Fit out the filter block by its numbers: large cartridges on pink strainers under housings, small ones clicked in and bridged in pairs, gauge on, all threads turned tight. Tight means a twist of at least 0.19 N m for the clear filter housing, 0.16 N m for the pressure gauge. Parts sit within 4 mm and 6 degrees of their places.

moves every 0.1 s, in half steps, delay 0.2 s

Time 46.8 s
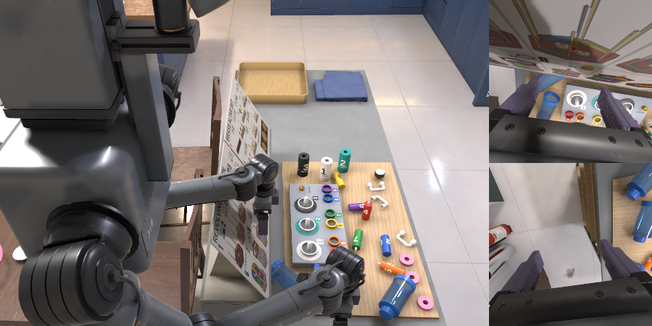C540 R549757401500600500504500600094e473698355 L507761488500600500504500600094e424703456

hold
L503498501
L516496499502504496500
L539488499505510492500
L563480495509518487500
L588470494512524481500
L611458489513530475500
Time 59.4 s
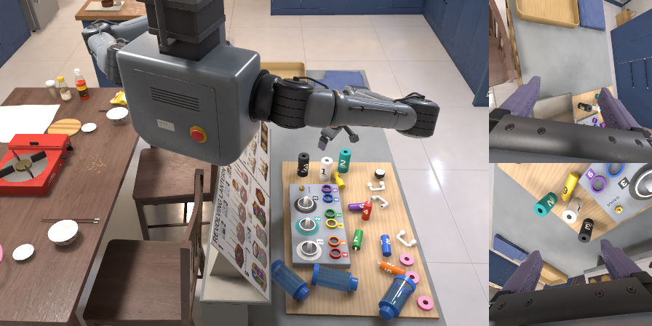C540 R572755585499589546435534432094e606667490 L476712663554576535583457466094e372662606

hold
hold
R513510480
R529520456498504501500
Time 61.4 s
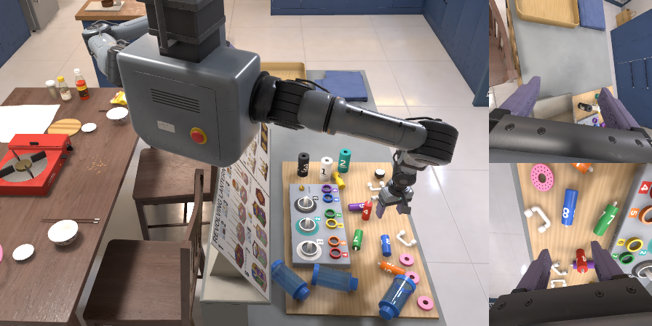C540 R618787515500599513402502480065e605662458 L476712663554576535583457466094e372662606

R543566430487522501500
R529574453490516499500
R513566480494510499500
R505550492
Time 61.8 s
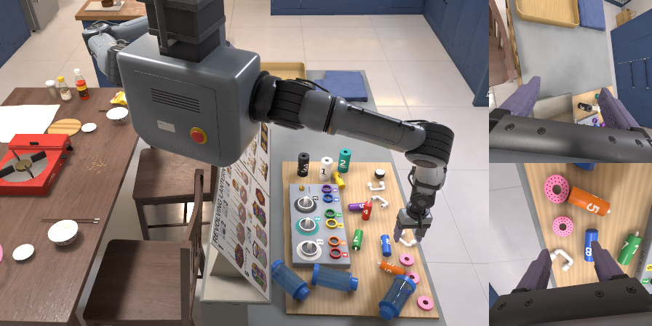C540 R630799496499600502400499500065e604667462 L476712663554576535583457466094e372662606

R502528499
hold
hold
hold
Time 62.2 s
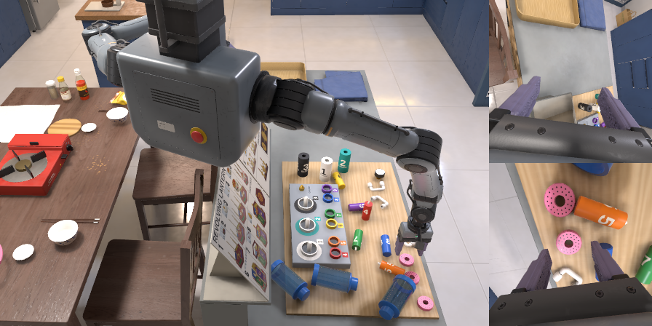C540 R632810493499600500400499504065e603676468 L476712663554576536583457466094e372662606

R504520500
R506540498499500498500
R502544499
R500536500500500500477
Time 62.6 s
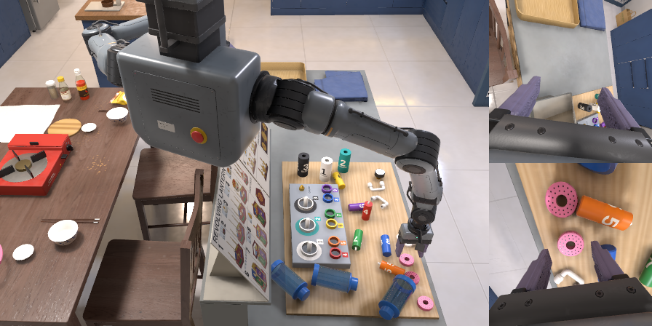C540 R633813493500600500400500504065e602677469 L476712663554576535583457466094e372662606

R502522499
R500510500
hold
hold
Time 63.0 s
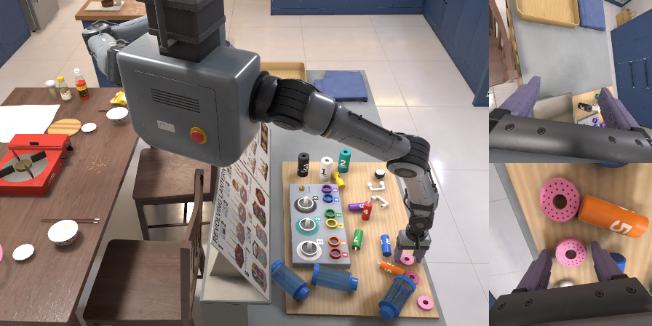C540 R633820493500600500400500504057e600685473 L476712663554576535583457466094e372662606

hold
R500500500499500498493
R500500500499500498504
hold
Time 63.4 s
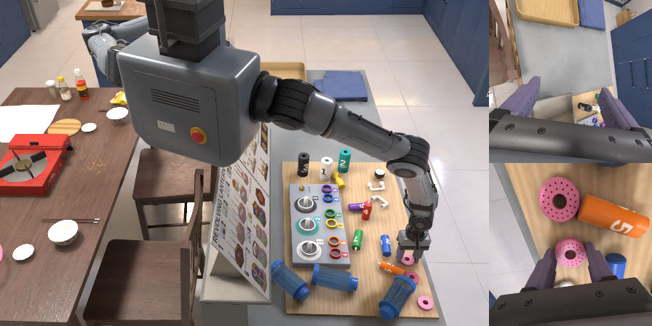C540 R633820493500600500400500504048e600685473 L476712663554576535583457466094e372662606

hold
hold
hold
hold
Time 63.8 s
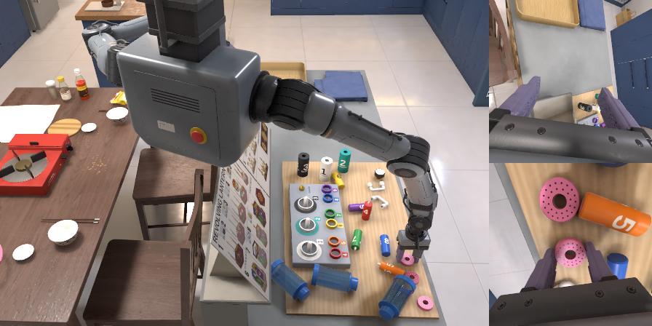C540 R633820493501600499400501504048e600685473 L476712663554576535583457466094e372662606

hold
hold
hold
hold
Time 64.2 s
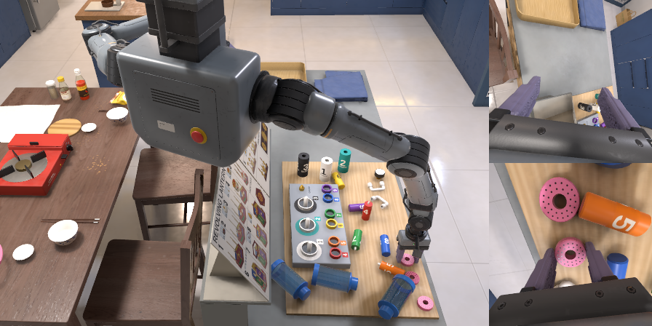C540 R633820493501600499400501504048e600685473 L476712663554576535583457466094e372662606

hold
hold
hold
R500472500
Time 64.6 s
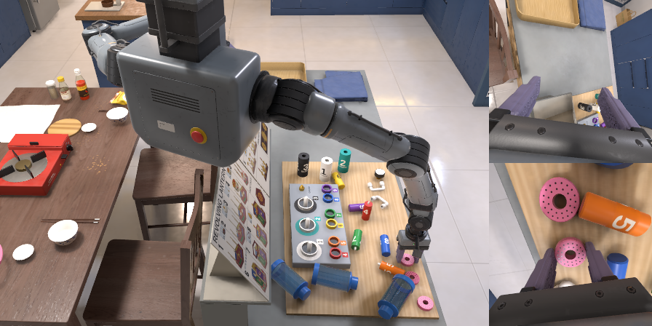C540 R633820493501600499400501504048e600685473 L476712663554576535583457466094e372662606

R497442502
R483418506
R459412517499500503500
R428432532
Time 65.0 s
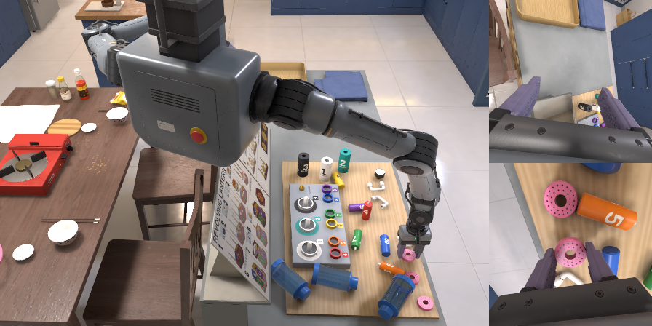C540 R632811493501600499400501504048e602679469 L476712663554576535583457466094e372662606

R403458540e505466482
R388474547
R391476548
R391478545
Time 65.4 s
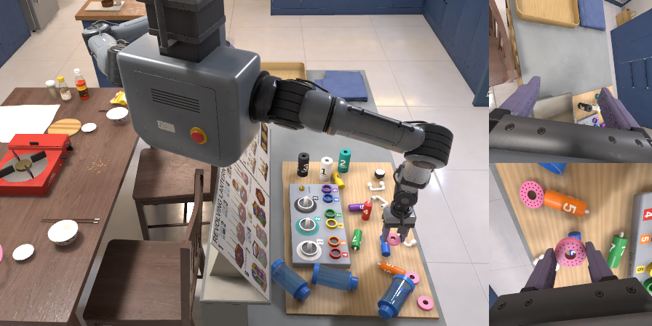C540 R615798501500600499400500504048e604667461 L476712663554576535583457466094e372662606

R390480546
R390480546
R391478545
R391478545e502524544
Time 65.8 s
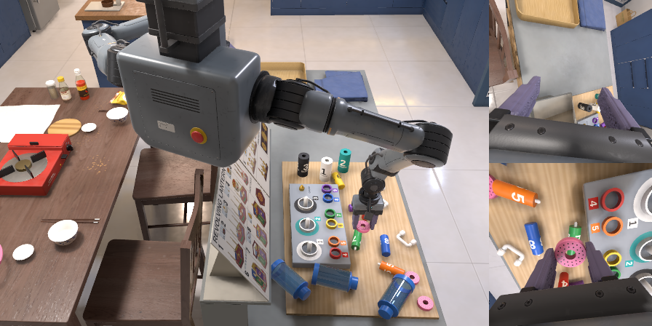C540 R591793511500600499400500504048e605667463 L476712663554576535583457466094e372662606

R391478545e499530555
R392478547e494536565
R394486546502500499500e488542571
R410516538e481550571
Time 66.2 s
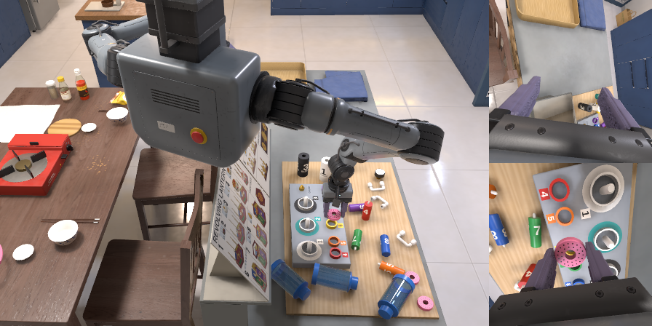C540 R567788521500600499400500504048e604673472 L476712663554576535583457466094e372662606

R432546527
R462556515
R487548506
R500528500
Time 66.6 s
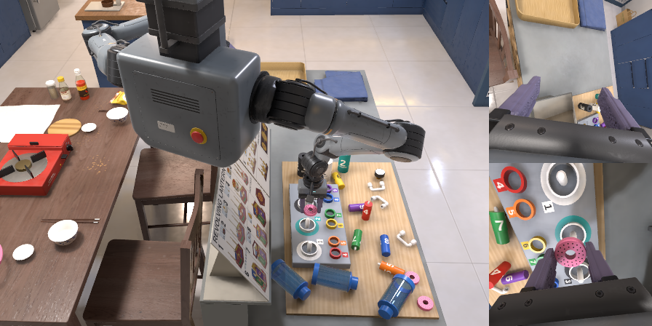C540 R549793528501600500400501504048e600684487 L476712663554576535583457466094e372662606

hold
hold
hold
R502506496501500502500
R502510496
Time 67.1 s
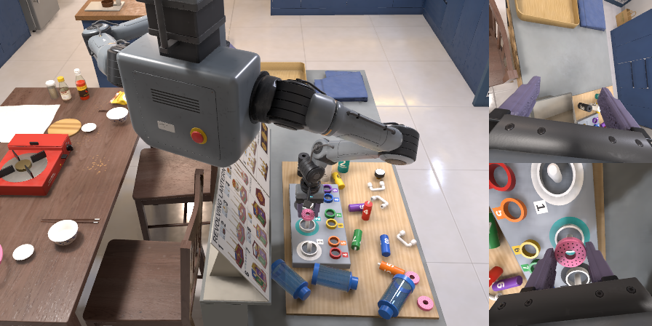C540 R549798529501600500400501504048e598688489 L476712663554576535583457466094e372662606

R502514496
R501516502
R501528502
R500538500
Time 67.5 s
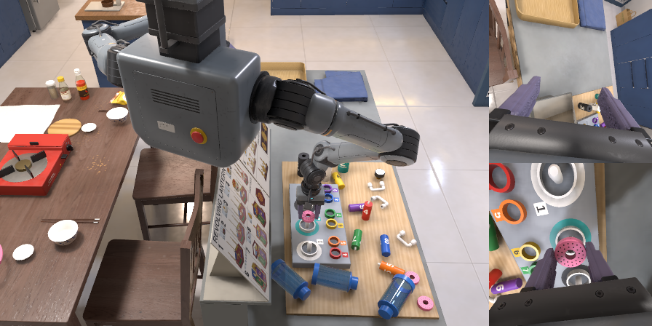C540 R549800528500600500400500504048e598688488 L476712663554576535583457466094e372662606

R499538498
R500532500
R500520500
hold
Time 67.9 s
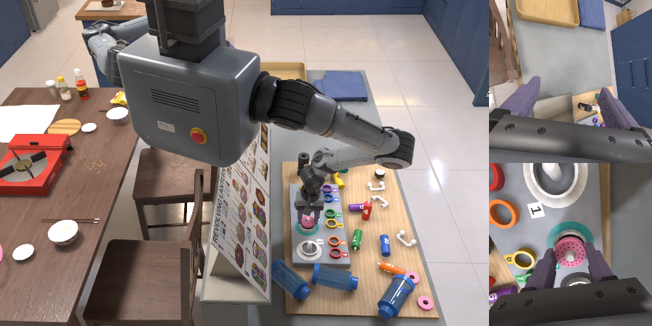C540 R549808528500600500400500504048e596692489 L476712663554576535583457466094e372662606

R500500500
hold
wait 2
R500500500498500501511
hold
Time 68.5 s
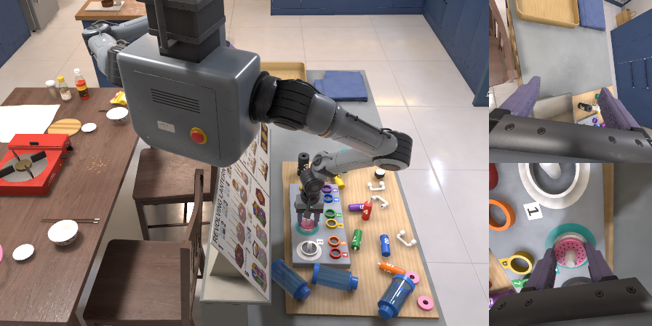C540 R549810528500600500400500504048e595693489 L476712663554576535583457466094e372662606

hold
hold
hold
hold
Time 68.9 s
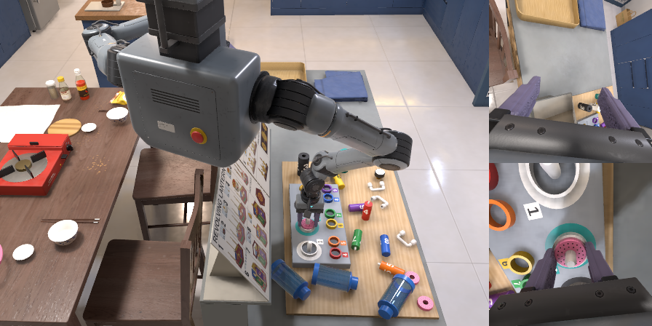C540 R549810528499600500400500504051e595693489 L476712663554576535583457466094e372662606

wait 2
R500472500500498500500e511482498
R502442499500496500500e519468493
R510418496500488500500e528454485
R518404487500476500505e534442471
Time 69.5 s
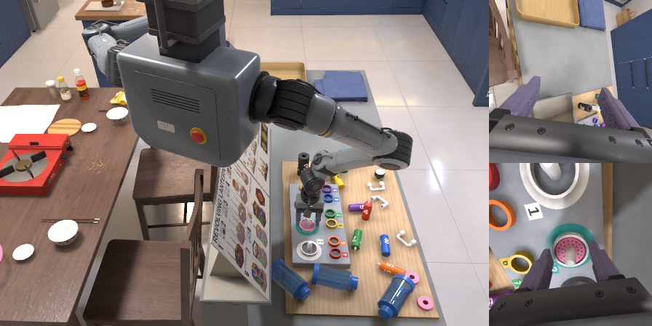C540 R549808528499600500400499503059e596691489 L476712663554576535583457466094e372662606

R542410473500466500500e534432450
R566432458500458500500e531428429
R583464445500456500500e522432415
R595488437500456500500
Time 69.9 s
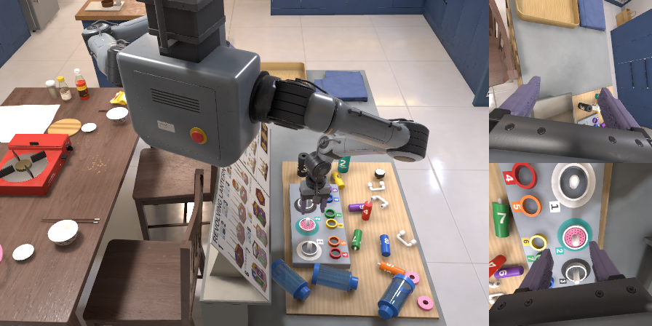C540 R554789525499600500401500487063e602679482 L476712663554576535583457466094e372662606

R599498435500456500500
R599500435500454500500
R599502435500454500500
R600502437502454499500
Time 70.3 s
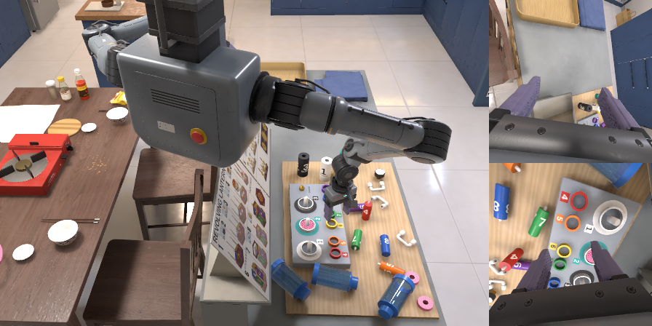C540 R574784512499600500411499455064e605665464 L476712663554576535583457466094e372662606

R600500437502456499500
R599500435499456498500
R598500438499454498500
R598500438502454499500
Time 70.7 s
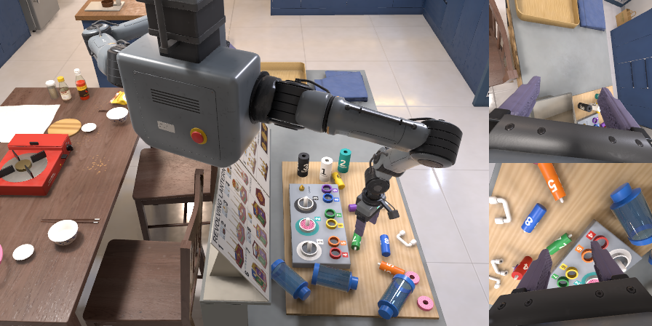C540 R595784498499600500431500428064e603656450 L476712663554576535583457466094e372662606

R600502437502454499500
R595508437500456500500
R579540450500456500500
R561574461499456498500
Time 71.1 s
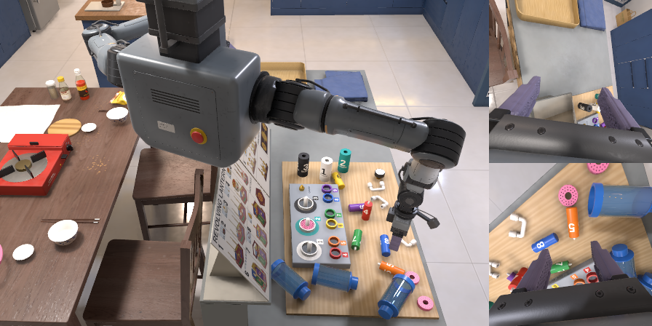C540 R617784484500600500460500408064e601652445 L476712663554576535583457466094e372662606

R535592478499464498500
R517592489500474500500e506568558
R505576497502486499500e503554553
R501554502e498542534
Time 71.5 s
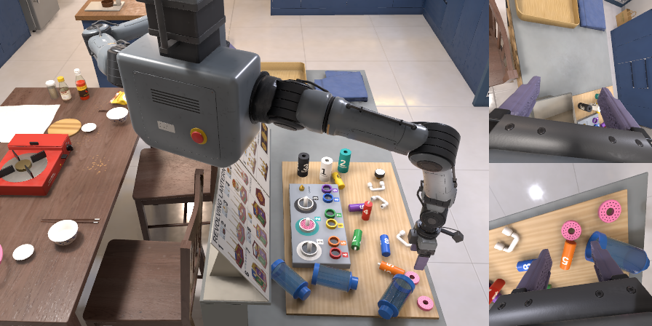C540 R631798475500600500490500401064e603662453 L476712663554576536583457466094e372662606

R500528500499498498500
hold
hold
hold
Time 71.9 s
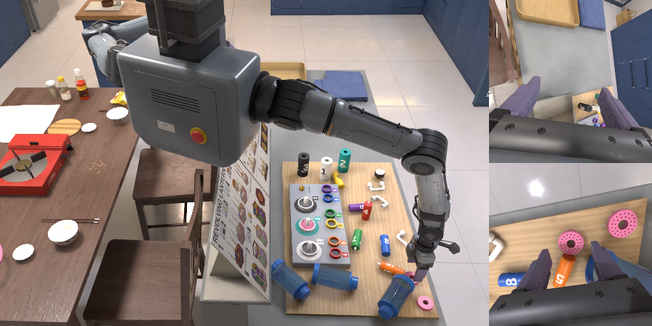C540 R632810475500600501497501400064e603671461 L476712663554576535583457466094e372662606

hold
R500520500500502500500
R501540502
R498546501498502501500
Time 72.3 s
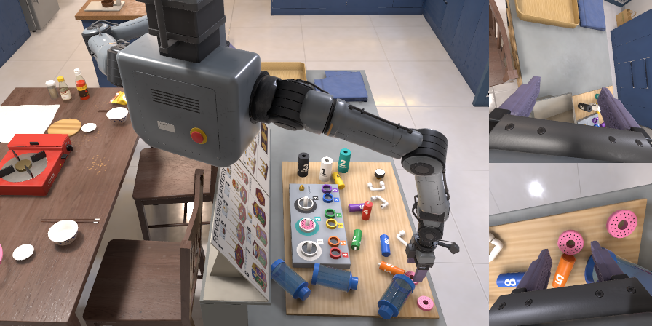C540 R632811474500600500496500400064e603671461 L476712663554576535583457466094e372662606

R500538500
R502520499
R500506500
hold
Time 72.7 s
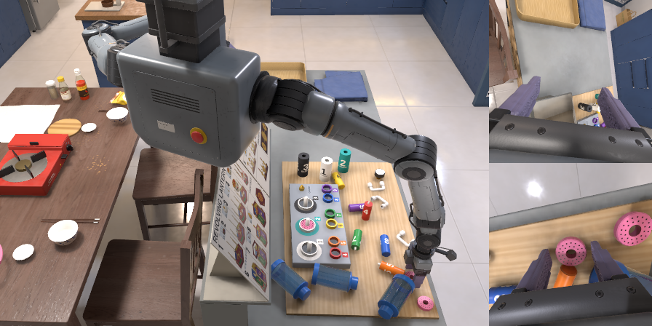C540 R632819475499600500495500400064e601680466 L476712663554576536583457466094e372662606

R500500500500500500478
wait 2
R500502500
hold
R500500500
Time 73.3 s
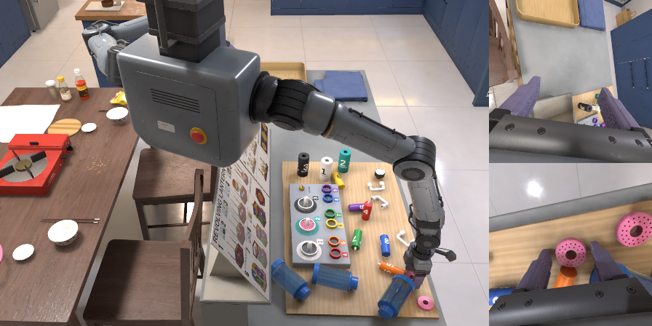C540 R632820475499600500495500400064e601681466 L476712663554576535583457466094e372662606

hold
hold
R500500500500500500493
R500500500500500500504
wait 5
R500472500
R497442502
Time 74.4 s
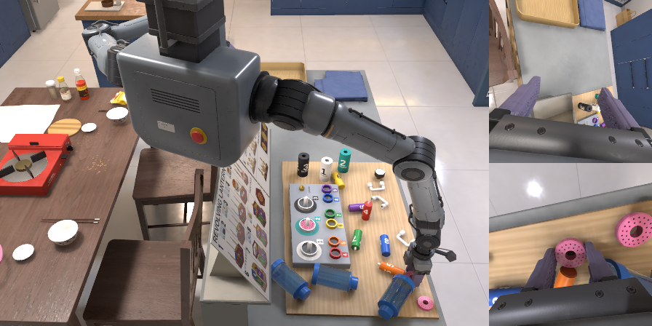C540 R632820475499600500495500400048e601681466 L476712663554576535583457466094e372662606

R488416503500508500500
R469408510500520500500
R437424521500530500500
R408448530501534502500
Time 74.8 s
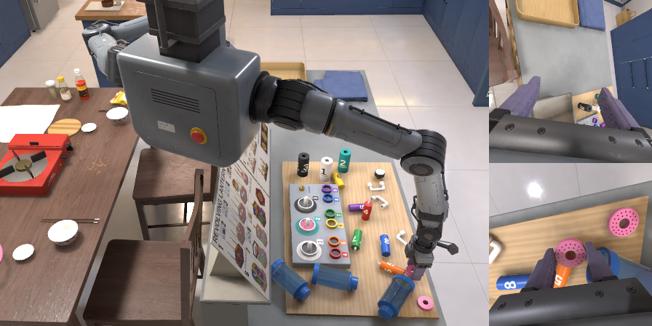C540 R631809475500600500493500400048e603670460 L476712663554576535583457466094e372662606

R389468535501536502500
R388478536500538500500
R387482534500538500500
R388482536501538502500
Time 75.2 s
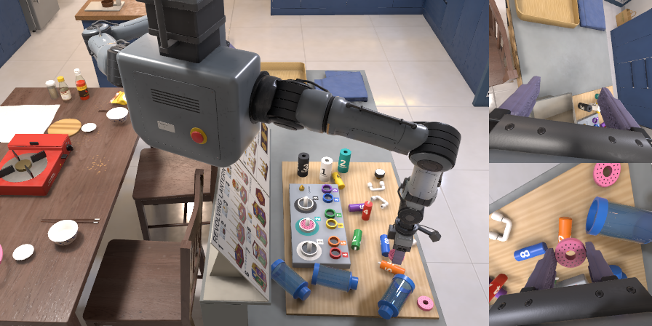C540 R613796481500600500469500405048e603658450 L476712663554576535583457466094e372662606

R388482536501538502500
R388480536498538501500
R388480536498538501500
R388482536500538500500e506532536
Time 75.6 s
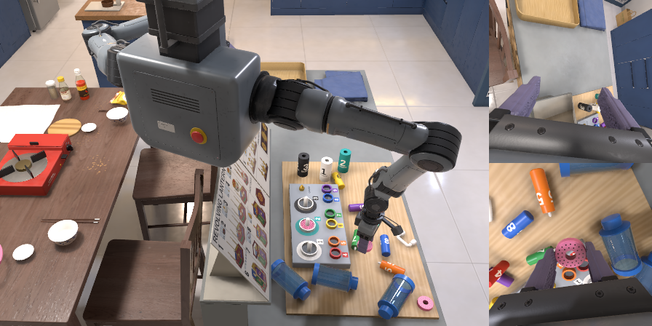C540 R588791488500600500443500418048e602658449 L476712663554576535583457466094e372662606

R388484533500538500500e508538550
R392488535500536500500
R409518529501532502500
R433548521501524502500
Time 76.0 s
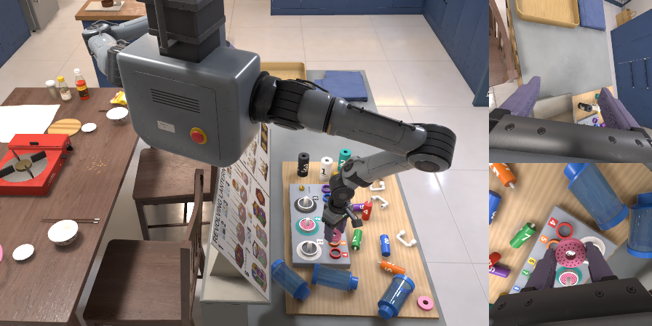C540 R563787496500600500422500438048e604665457 L476712663554576535583457466094e372662606

R461556510500514500500
R486548504500506500500
R498528501
hold
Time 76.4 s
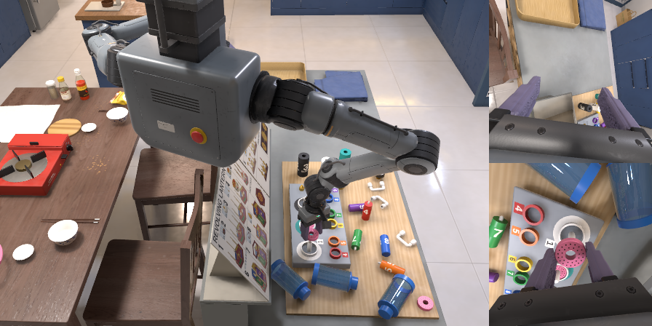C540 R548795501500600500412500453048e602678469 L476712663554576536584457466094e372662606

hold
hold
R502504496
R502510496
R501514497
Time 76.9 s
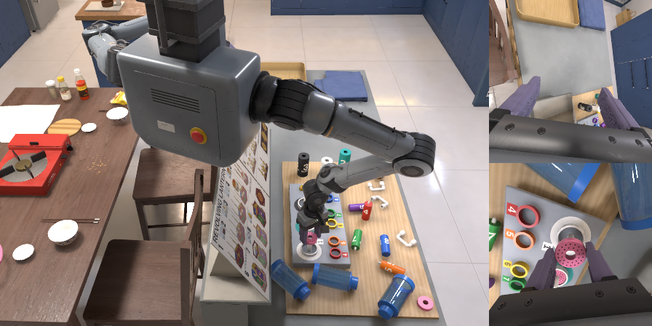C540 R548798501500600500411500454048e601680470 L476712663554576535583457466094e372662606

R500518500
R502528499
R499538498
R500540500
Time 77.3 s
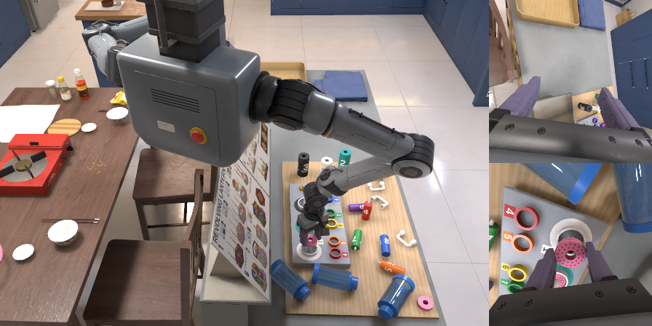C540 R548801501500600500411500454048e601682470 L476712663554576535583457466094e372662606

R500534500
R500518500
hold
hold
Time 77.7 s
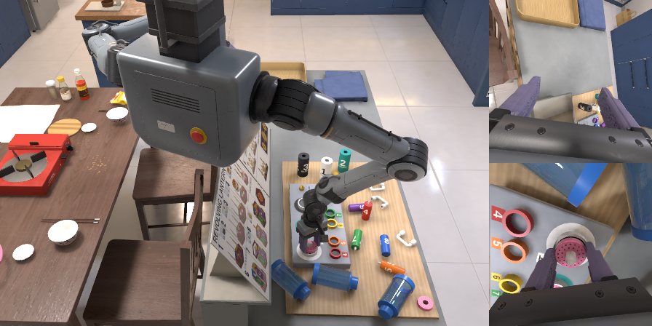C540 R548809500500600500411500454048e599687472 L476712663554576535583457466094e372662606

R500500500
R500500500500500500511
Re501500509
hold
hold
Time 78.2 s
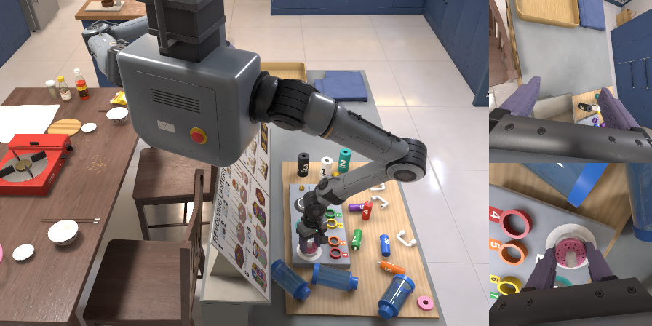C540 R548810500500600500411500454048e599687472 L476712663554576535583457466094e372662606

hold
hold
hold
R502476499
R507450496
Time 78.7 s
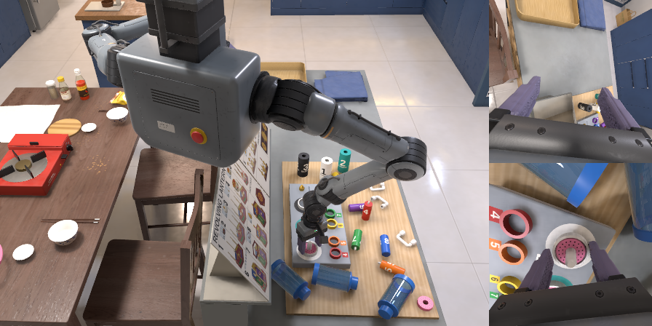C540 R548810500500600500411500454059e599687473 L476712663554576535583457466094e372662606

R529434486500504500500
R553434471499506498505
R576458456499506498500
R590486448500508500500
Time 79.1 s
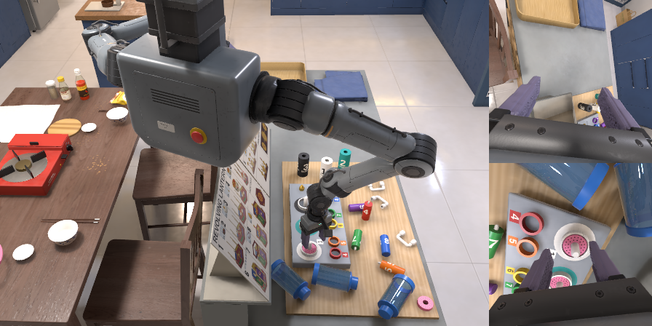C540 R552799498500600500410500455059e602680468 L476712663554576535583457466094e372662606

R597498443501508502500
R598500442500508500500
R600502444500508500500
R598502445500508500500
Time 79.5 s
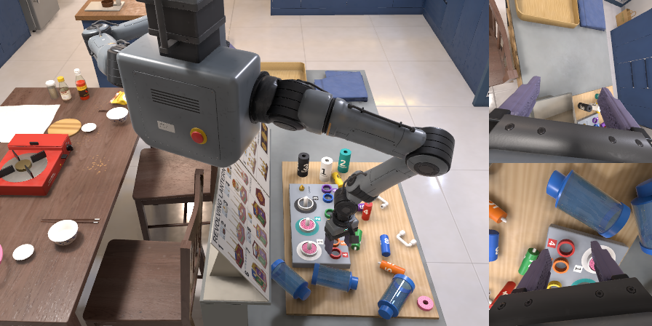C540 R572795487500600500408500460064e603665454 L476712663554576535583457466094e372662606

R598502442500508500500
R597502443500508500500
R598500445500508500500
R598500445500508500500
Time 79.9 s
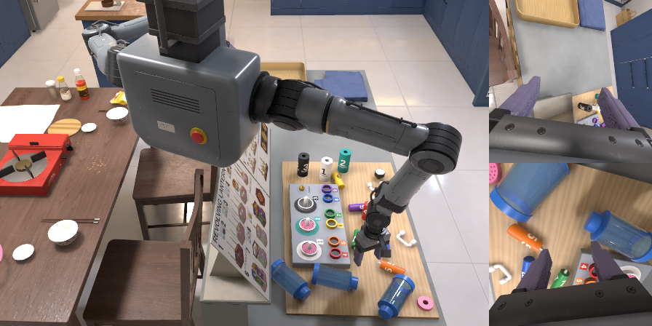C540 R594796474500600500406500466064e601657446 L476712663554576535583457466094e372662606

R597502443499508498500
R597502443499508498500
R597506443500508500500
R594512447500508500500
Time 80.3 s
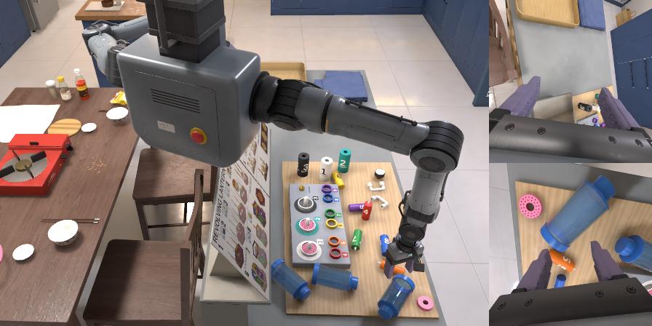C540 R615796462500600500404500472064e601654444 L476712663554576535583457466094e372662606

R575534457500508500500
R550556471e505566542
R525560487499502498500e502566541
R511548498e498548530
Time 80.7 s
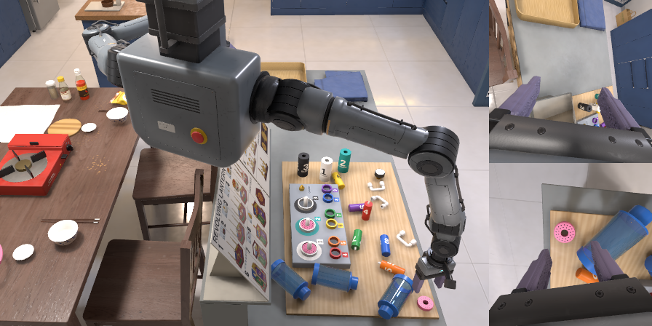C540 R634801451499600500402499478064e602660448 L476712663554576535583457466094e372662606

R501526497e498526515
R499508498
hold
hold
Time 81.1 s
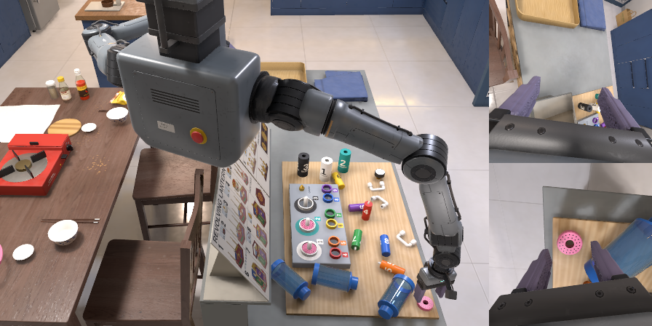C540 R636810450500600499402500478064e602671455 L476712663554576535583457466094e372662606

R503522501
R506542501
R499546503
R498538501502500499478
